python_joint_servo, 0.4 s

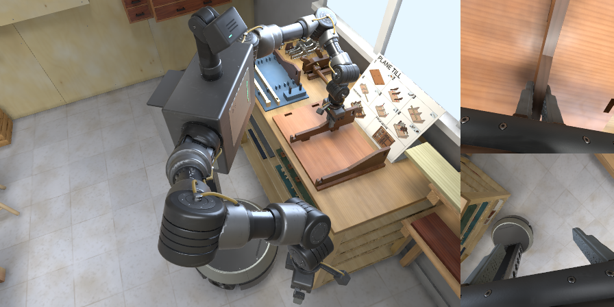R joints -28 133 17 121 -54 22 145, 419 -437 341, 0 0 -100, 0 -100 0, 110. L joints 81 53 -111 108 -65 -14 0, 432 372 77, 0 0 -100, -60 80 1, 14. Torso joints 891. Base. Camera 393 -713 1216, -25 56 -79, 95 30 -9
right.servo_j([-0.497, 2.321, 0.292, 2.109, -0.949, 0.386, 2.536])
right.gripper.move(0.110)
left.servo_j([1.410, 0.927, -1.932, 1.886, -1.134, -0.237, -0.001])
left.gripper.move(0.014)
torso.move(0.891)
base.move(0.000, 0.000, 0.000)

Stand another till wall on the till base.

right.servo_j([-0.497, 2.321, 0.292, 2.108, -0.949, 0.386, 2.535])
left.servo_j([1.388, 0.922, -1.934, 1.871, -1.114, -0.258, -0.006])
left.gripper.move(0.000)
